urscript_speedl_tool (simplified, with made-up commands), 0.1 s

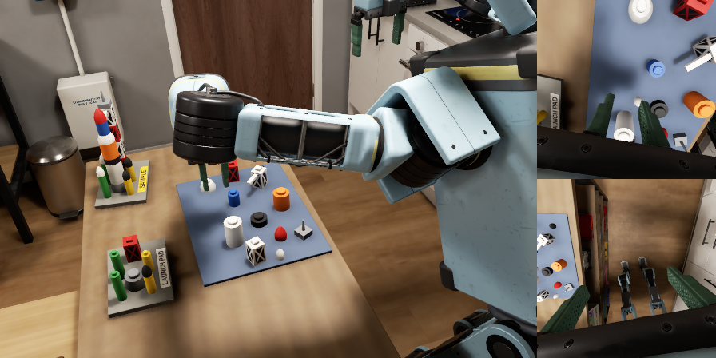R 229 424 1106, 0 100 0, 85 0 52, 110. L -160 653 903, -1 100 -2, 96 2 27, 35. Base. Camera 768, -3 58 81, 100 6 0

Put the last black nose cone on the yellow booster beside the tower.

right: speedl(in_tool([0.000, 0.000, 0.000, 0.00, 0.00, 0.00]), a=5)
right: rq_move(0)
left: speedl(in_tool([0.171, 0.167, 0.028, 0.00, 0.00, 0.00]), a=5)
left: rq_move(174)
set_base([0.000, 0.000, 0.00])
